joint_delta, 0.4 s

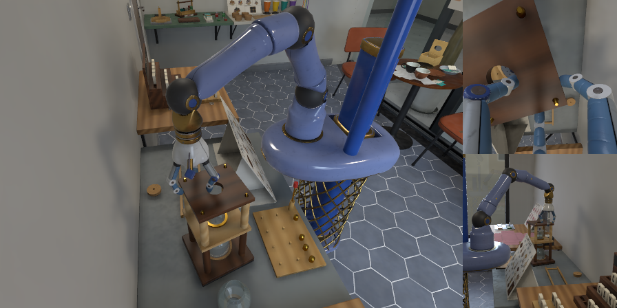R joints -43 35 -17 78 12 68 60, 510 288 304, -1 2 -100, 81 -58 -2, 67, tips 0 -42 146, 36 20 146, -36 20 146. Torso joints 586. Base. Camera 522 784 815, -17 -75 -64, -98 20 2

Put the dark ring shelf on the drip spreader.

R502502502497500503492488t500499500i501500501m499500501
